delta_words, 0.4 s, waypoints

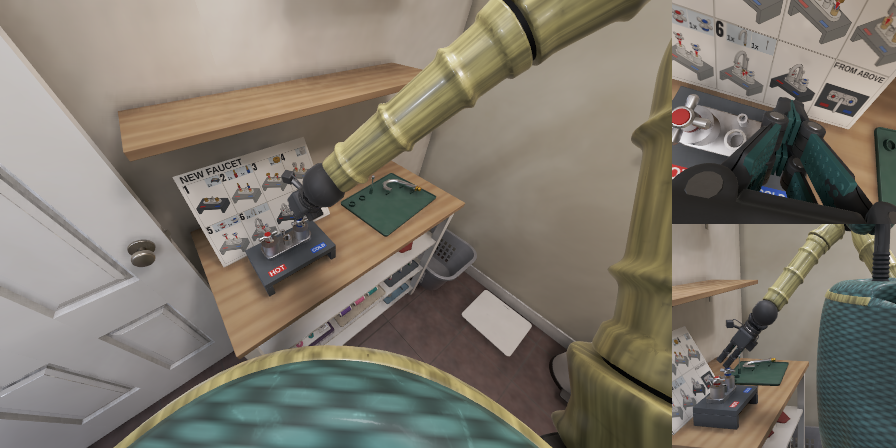R -115 438 484, -40 76 52, 80 0 61, 0. Base. Head 3 46. Camera 616, 0 72 70, 100 0 0

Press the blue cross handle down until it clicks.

R left 3 down 16 away 3 tipaway 0 open 1 B500500500
